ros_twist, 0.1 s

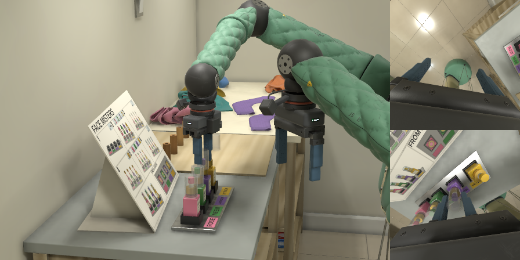R 649 153 127, 0 -1 -100, -45 -89 1, 31. L 395 518 236, 0 0 -100, 57 -82 0, 110. Camera 370 1767 642, 18 -95 -26, -98 -18 -1

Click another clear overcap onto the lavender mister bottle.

right_twist: {linear: {x: 0.000, y: 0.000, z: 0.000}, angular: {x: 0.00, y: 0.00, z: 0.00}}
right_gripper: {position: 0.022}
left_twist: {linear: {x: 0.000, y: 0.000, z: 0.000}, angular: {x: 0.00, y: 0.00, z: 0.00}}
left_gripper: {position: 0.110}
